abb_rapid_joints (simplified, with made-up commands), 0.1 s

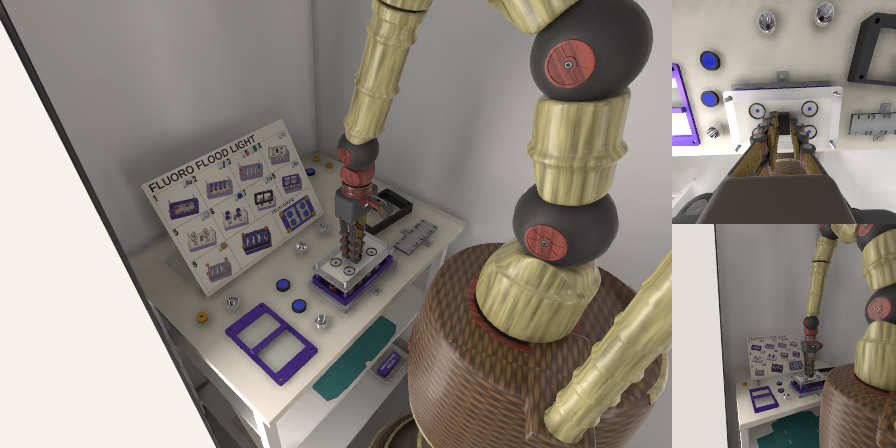R joints 21 13 30 122 1 15 -3, 386 -137 94, -1 0 -100, -33 -94 0, 17. Torso joints 338. Base. Camera 166 514 775, 29 -70 -66, -93 -38 0
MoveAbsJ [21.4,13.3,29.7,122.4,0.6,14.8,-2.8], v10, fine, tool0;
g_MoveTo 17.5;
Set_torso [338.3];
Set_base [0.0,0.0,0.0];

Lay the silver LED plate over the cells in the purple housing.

MoveAbsJ [21.4,14.8,30.8,121.6,0.8,12.9,-3.0], v100, fine, tool0;
g_MoveTo 10.0;
